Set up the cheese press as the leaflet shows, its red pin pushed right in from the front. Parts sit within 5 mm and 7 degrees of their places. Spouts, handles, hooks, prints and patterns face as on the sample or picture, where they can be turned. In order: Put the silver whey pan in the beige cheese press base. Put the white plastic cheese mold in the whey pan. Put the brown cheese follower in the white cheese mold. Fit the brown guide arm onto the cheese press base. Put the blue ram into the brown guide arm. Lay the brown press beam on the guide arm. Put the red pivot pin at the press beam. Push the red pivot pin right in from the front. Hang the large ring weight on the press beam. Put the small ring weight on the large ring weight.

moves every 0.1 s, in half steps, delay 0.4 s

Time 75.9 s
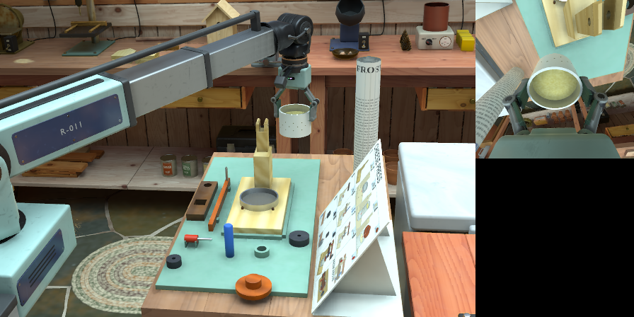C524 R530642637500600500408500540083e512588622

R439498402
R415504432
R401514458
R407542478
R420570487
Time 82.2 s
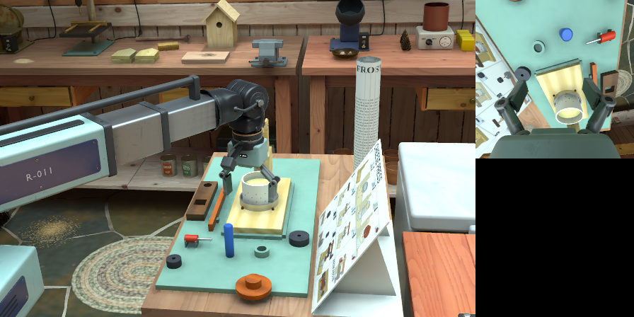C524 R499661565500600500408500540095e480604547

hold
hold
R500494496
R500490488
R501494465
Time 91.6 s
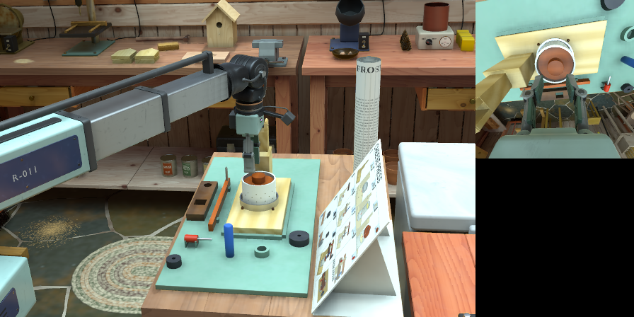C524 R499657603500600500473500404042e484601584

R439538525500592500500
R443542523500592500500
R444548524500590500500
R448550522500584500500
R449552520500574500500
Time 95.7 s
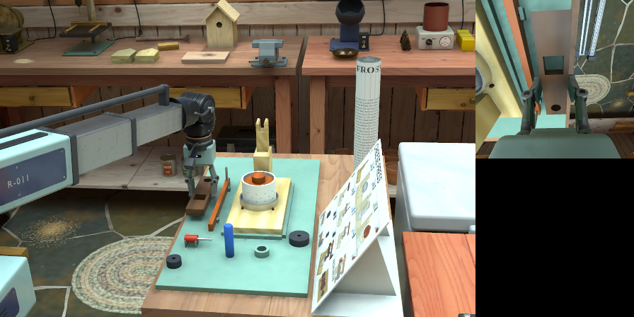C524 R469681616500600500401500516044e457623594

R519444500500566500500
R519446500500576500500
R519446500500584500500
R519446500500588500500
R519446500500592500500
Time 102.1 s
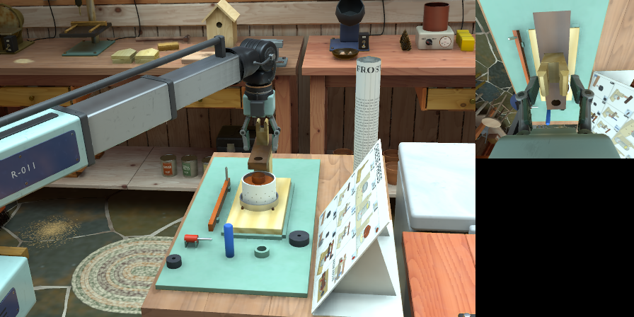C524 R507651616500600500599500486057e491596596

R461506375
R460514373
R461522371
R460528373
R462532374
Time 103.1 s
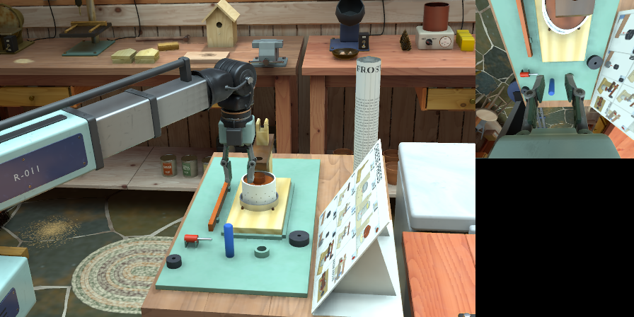C524 R494652573500600500599500486037e476596555

R491528473
R498520489
hold
R500506500
hold
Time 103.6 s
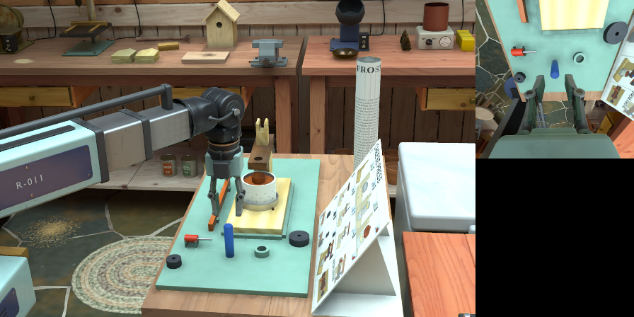C524 R487661553500600500599500486037e469603536

hold
hold
R502512501
R502524501
R502538501
R502542501
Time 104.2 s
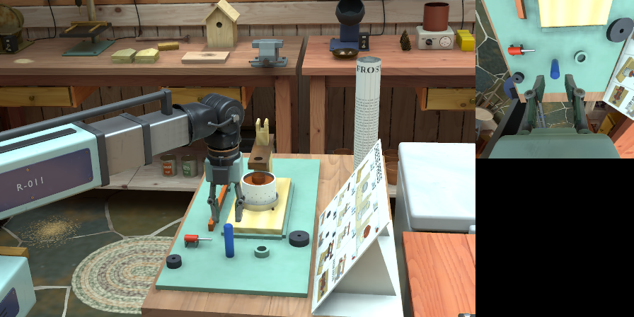C524 R487663551500600500599500486037e468606534

R500536500
R500526500
R500514500
hold
hold
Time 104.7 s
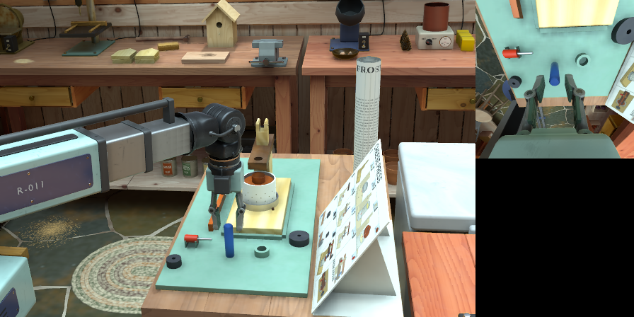C524 R487670552500600500599500486037e469610535

hold
R500500500500500500463
hold
hold
hold
hold
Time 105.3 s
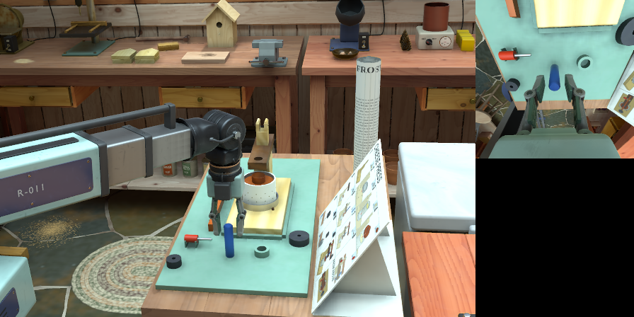C524 R487672552500600500599500486037e469613535

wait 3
R500490500
R500478500
R501464503
R503458507
R508450524
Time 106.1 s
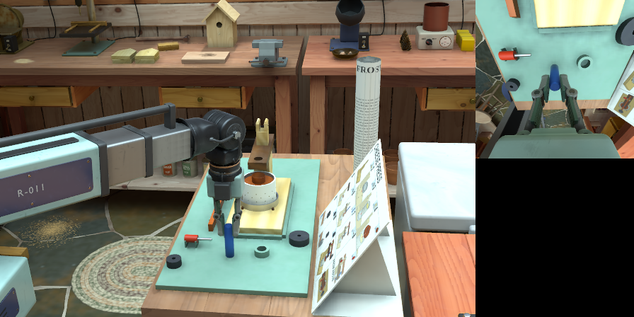C524 R487672552500600500599500486019e469613535

R515444543
R524434567
R529428585
R533424597
R535424601
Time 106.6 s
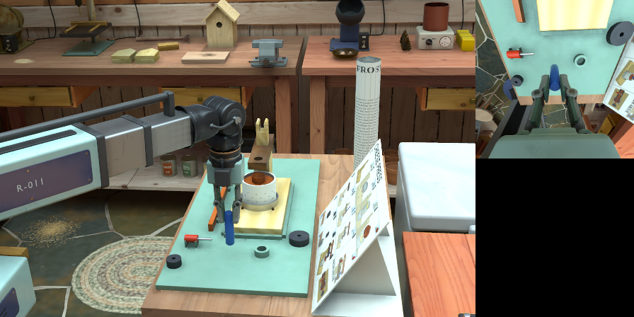C524 R488664554500600500599500486019e469607536

R537426602
R537426602
R539430603
R537432602
R532444594
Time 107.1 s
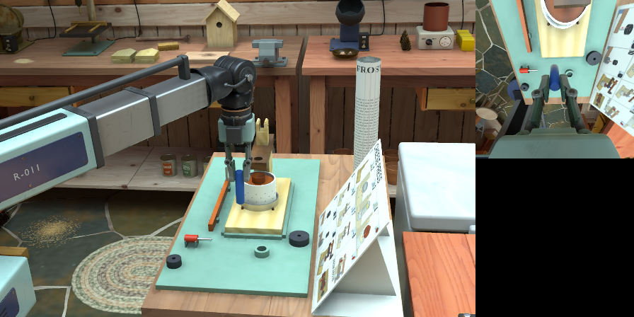C524 R494648573500600500599500486019e476594553

R528458582
R520480558
R513500539
R507512519
R503514507
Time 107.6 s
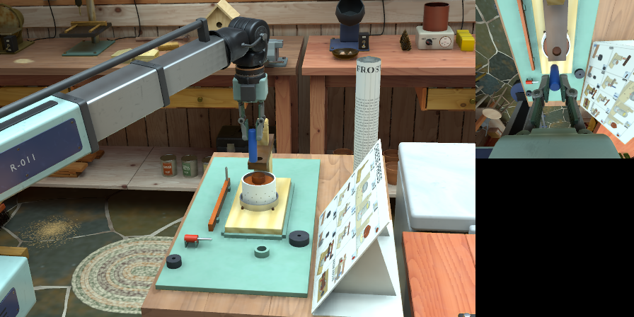C524 R502633595500600500599500486019e485581574

R502510501
R500506500
hold
hold
hold
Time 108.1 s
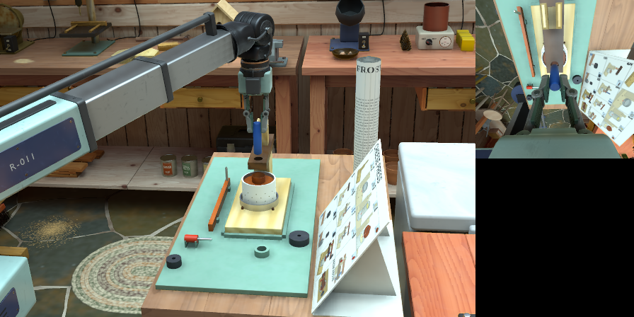C524 R505634601500600500599500486019e489579582

R500506500
R500514500
R500522500
R500524500
R500532500
R500542500
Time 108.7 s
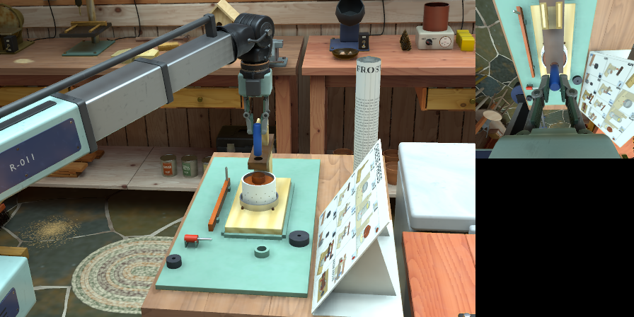C524 R505635601500600500599500486019e489580582

R500546500
R500544500
R500532500
R500522500
R500512500
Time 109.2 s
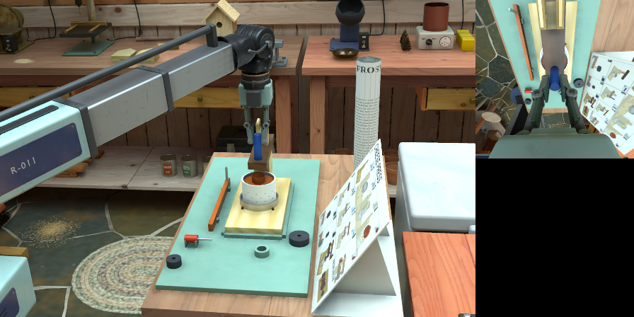C524 R505642601500600500599500486019e489586582

hold
hold
hold
R500500500500500500513
hold
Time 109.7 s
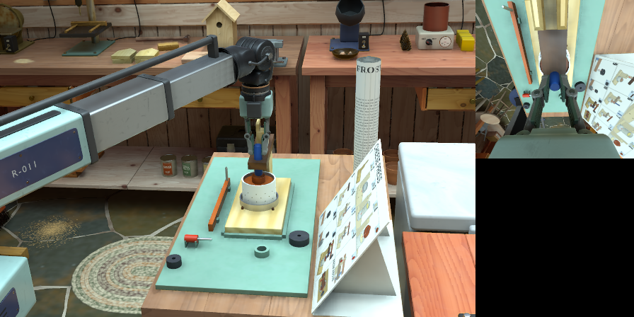C524 R505647601500600500599500486019e489592582

hold
hold
hold
hold
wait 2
R500490500
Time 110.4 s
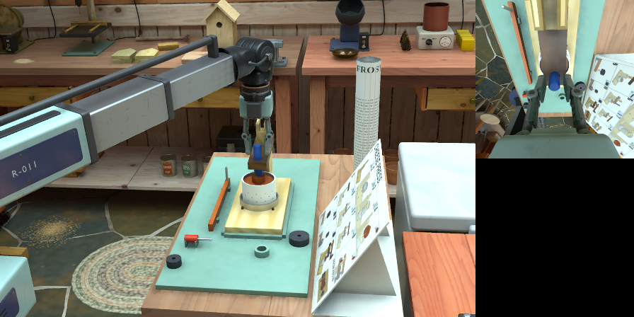C524 R505647601500600500599500486032e489592582

R500476500
R500456500
R494446501
R477452507
R454470516
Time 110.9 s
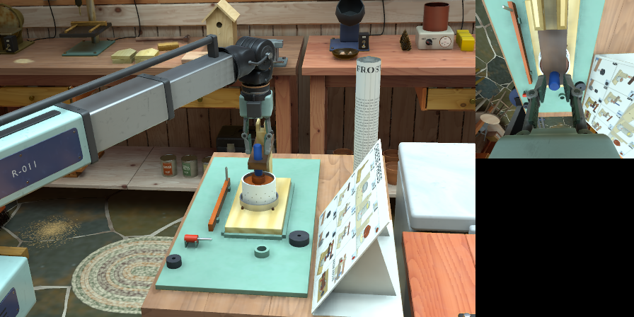C524 R505647601500600500599500486032e489592582

R428504523
R415536529500502500493
R412568530
R420592525
R437608521
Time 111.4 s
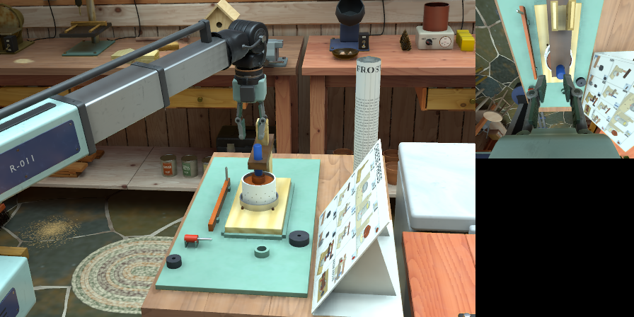C524 R500638603500600500599500486032e486583583

R453618515
R470620509
R481612507
R491590504
R494566501
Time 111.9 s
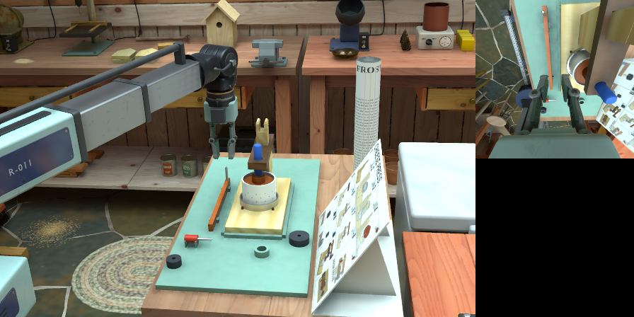C524 R483655609500600500599500485025e470596588

R498542499
R500526500
hold
R500506500
hold
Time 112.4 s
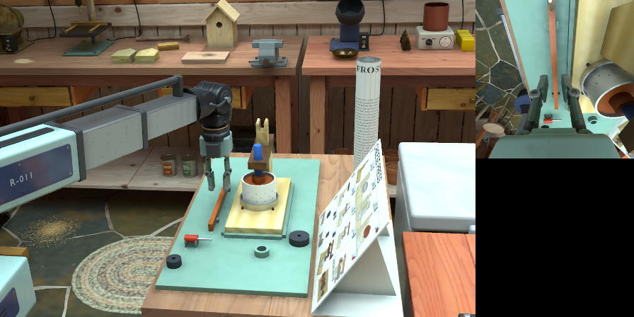C524 R480675610500600500599500485025e466616589

hold
R500510500
R501522498
R503534499
R502538501
R500532500
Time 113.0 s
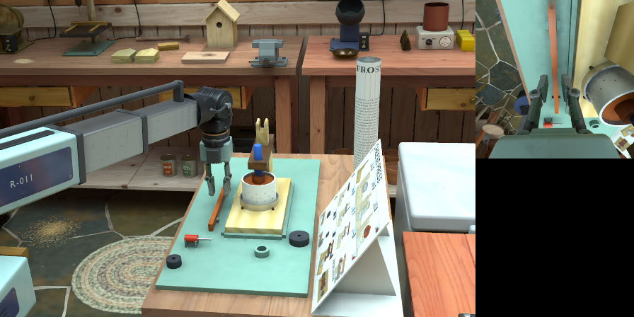C524 R479678610500600500599500485025e466619589

R500522500
R500512500
hold
hold
R500500500500500500475
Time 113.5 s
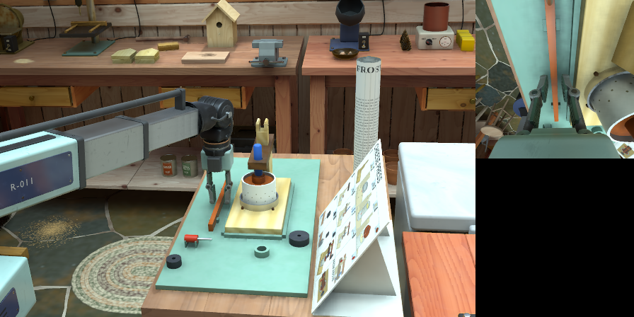C524 R480685610500600500599500485025e466624589

hold
hold
hold
hold
hold
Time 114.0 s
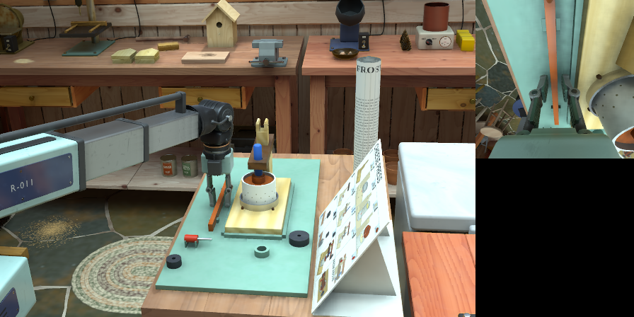C524 R480686610500600500599500485025e466626589

R500488500
R500470500
R500440500
R501412498
R506388499
R508372498
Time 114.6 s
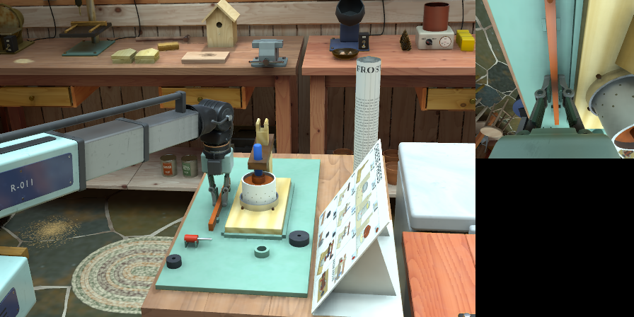C524 R480685610500600500599500485010e466625589

R514374497
R517384496
R518410497
R514436500500498500500
R510458499500494500500
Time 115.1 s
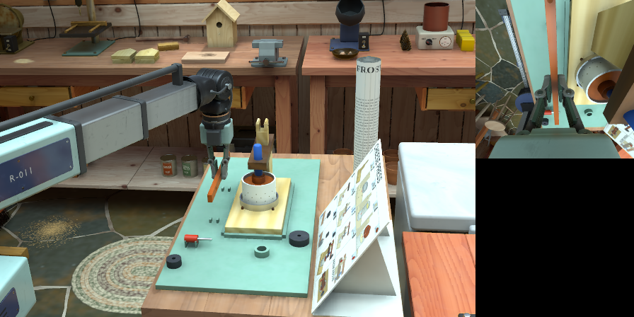C524 R481664610500600500599500485010e467609589

R510470499500488500500
R508474498500478500500
R510476499500468500500
R510476499500456500500
R510476499500444500500
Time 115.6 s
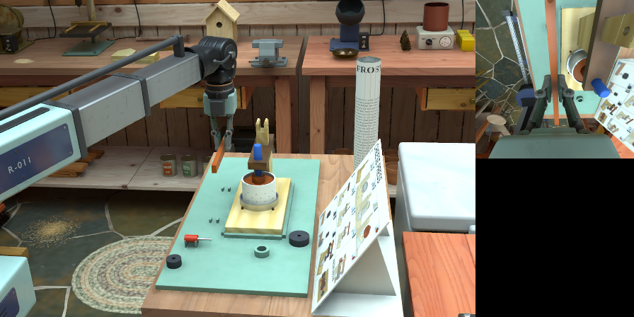C524 R484647609500600500599500487010e470592588

R511478498500432500500
R511478498500422500500
R513478499500416500500
R513478499500412500500
R513478499500410500500
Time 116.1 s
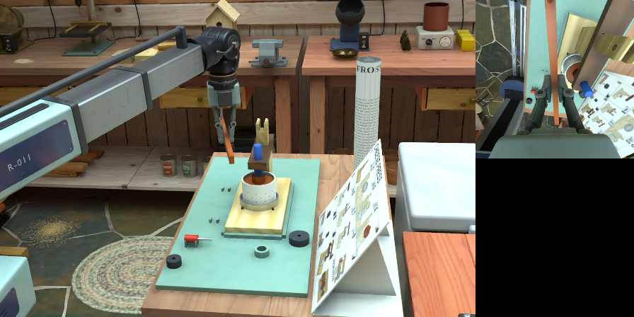C524 R486642609500600500598500517010e472587588

R513478499500408500500
R513478499500408500500
R513478499500408500500
R514478497500408500500
R515480498500408500500
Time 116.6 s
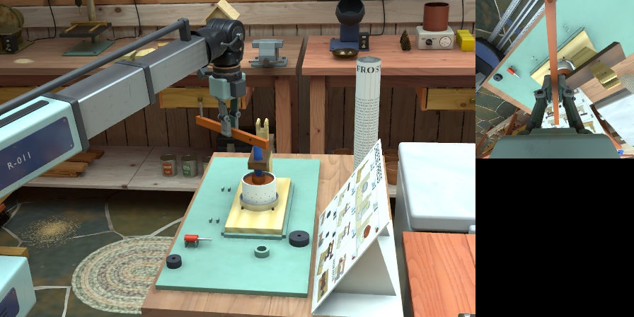C524 R489637608500600500568500573010e474583588

R517480496500408500500
R518482497500408500500
R519482496500408500500
R521484497500408500500
R521486497500408500500
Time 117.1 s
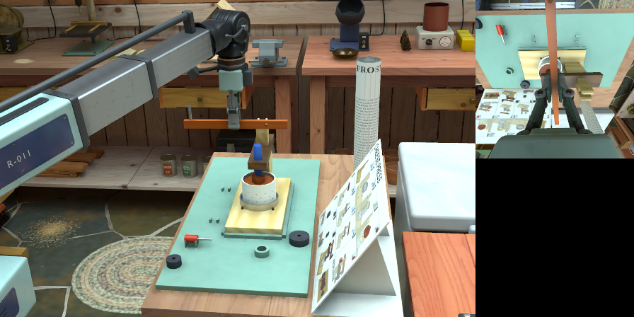C524 R492632608500600500505500600010e477579588

R523488498500408500500
R523492498500412500500
R524496496500416500500
R524498496500424500500
R525500494501432498500
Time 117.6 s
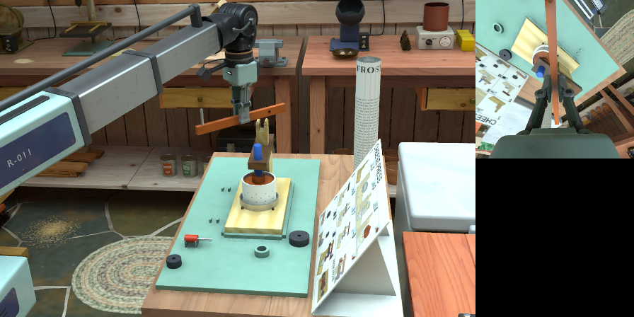C524 R496629607500600500440500580010e481576588

R527502496501446498500
R524504496500458500500
R520510498500470500500
R515514498500480500500
R508516498
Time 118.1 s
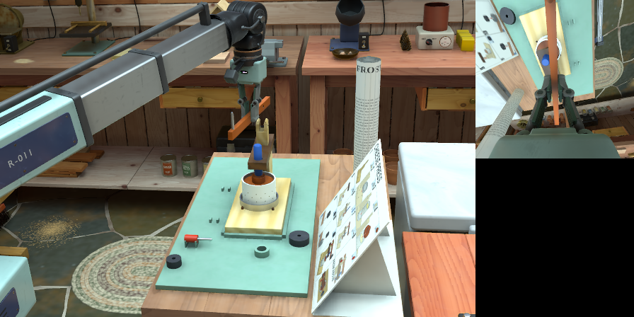C524 R501628606500600500406500533010e486575587

R506516499
R500512500
R500508500
hold
hold
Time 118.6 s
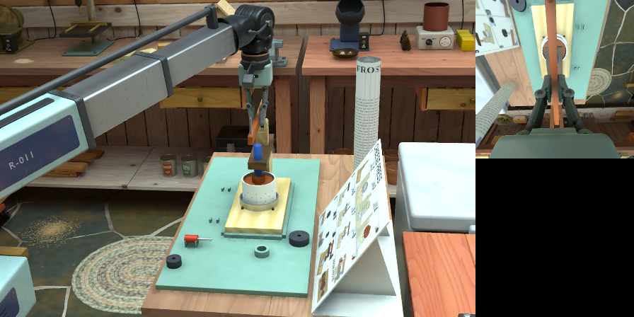C524 R505631606500600500401500515010e489577587

hold
R499508502
R501516503
R501522503
R500524500
R500528500
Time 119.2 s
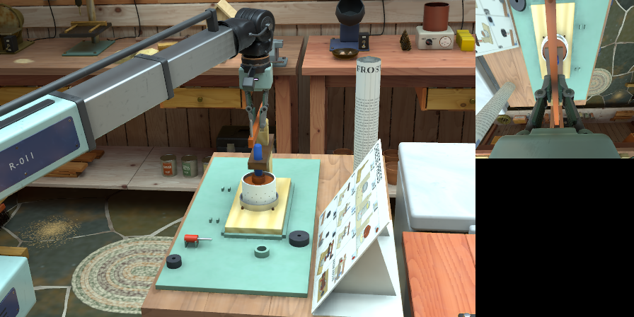C524 R505632606500600500401500515010e489578587

R500534500
R500530500
R500524500
hold
R500506500
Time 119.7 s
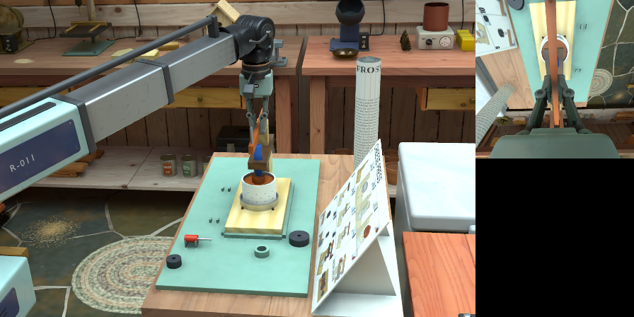C524 R505637606500600500401500515010e489582587

hold
hold
R500502500500498500513
hold
hold
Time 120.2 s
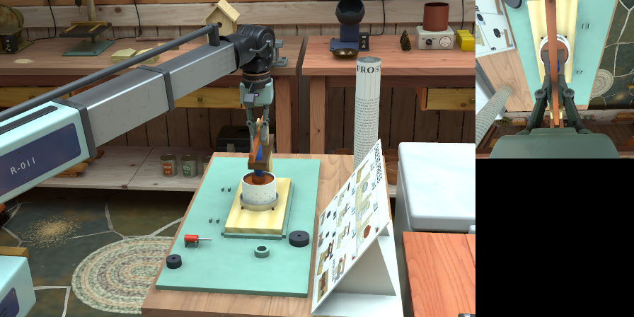C524 R505641606500600500401500515010e489587587

hold
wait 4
R500488500
R500476500
R496460500500502500500
R488454497498506499500
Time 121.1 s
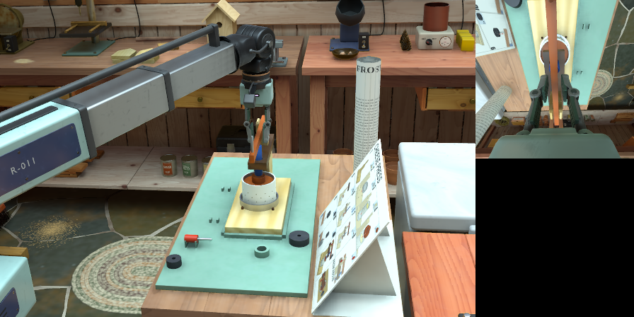C524 R505642606500600500401500514023e489587587

R468462491499518494500
R445478482499530490506
R426504467500548486500
R417526455500562481500
R419548441503574476500
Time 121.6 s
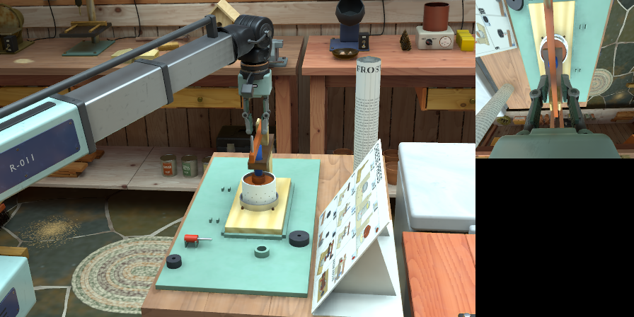C524 R504635606501600500401501516023e489582587

R421564431507580474500
R428574423510582473500
R432578421513580473500
R437580420517580473500
R438582418520580472500
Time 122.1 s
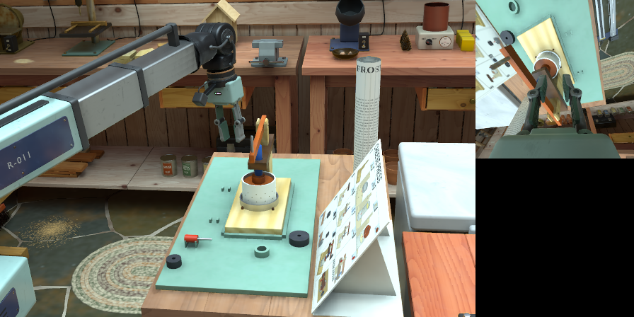C524 R488639597513599498417512555029e469583580

R440584419523578472500
R441584422524576470500
R446580428524568473500
R453572437523556479500
R465558454517540485500
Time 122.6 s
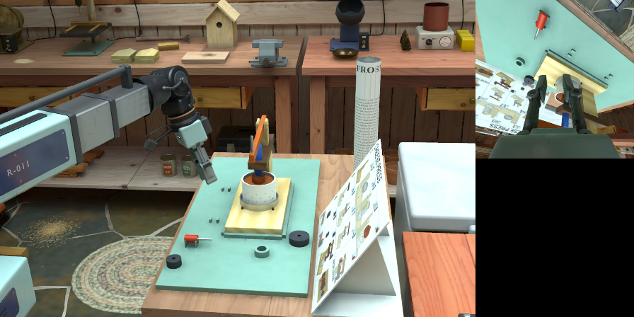C524 R474656580532595495467516593029e445600563

R479544470511524490500
R490530486505512496500
R496520495
R498510499
R500506500500500500500
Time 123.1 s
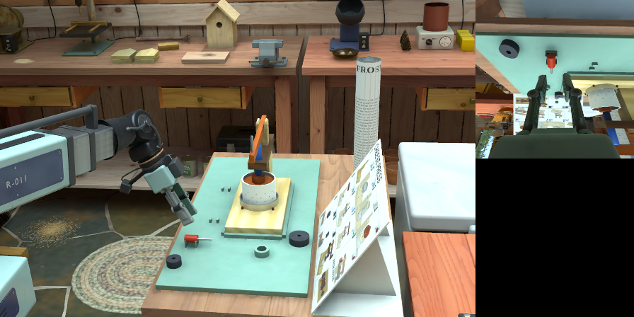C524 R463672566546589493512502599029e427617548

hold
hold
hold
R500504500499500494500
R500508500499500487500
